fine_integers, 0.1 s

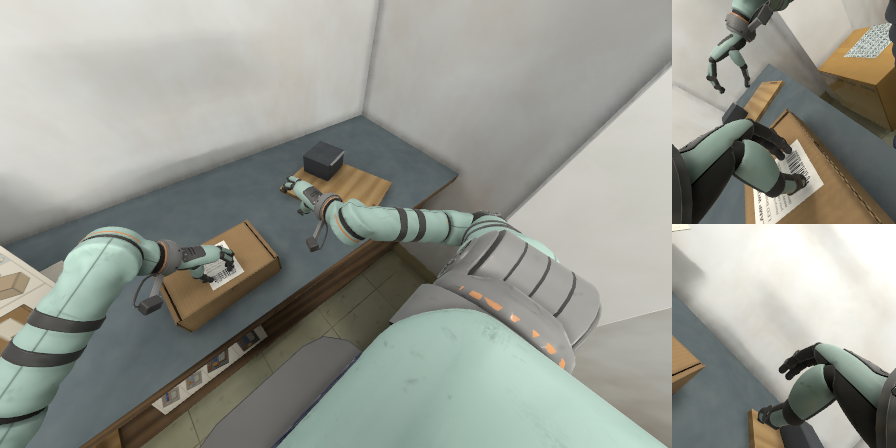R 447 -255 179, 61 1 -79, 79 1 61, 50, tips 12 8 105, 18 70 106, 4 71 105. L 429 -28 101, 1 -1 -100, -4 100 -1, 31, tips 14 -18 105, 18 -61 105, 3 -63 106. Base. Camera 101 -55 590, 43 -44 -79, -66 -75 6
44749,-25490,17857,18253,18604,6413,4976,1246,807,10472,1788,7034,10563,350,7052,10530,42903,-2764,10126,-697,31290,-225,3131,1406,-1788,10477,1823,-6089,10542,346,-6270,10628,0,0,0

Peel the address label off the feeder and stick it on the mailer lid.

44730,-25449,17859,18242,18601,6398,4978,1261,899,10465,1785,6979,10562,355,6985,10527,43002,955,12420,-1655,30890,-1000,5550,1316,-517,10476,1822,-7319,10539,327,-7435,10524,6,9,2
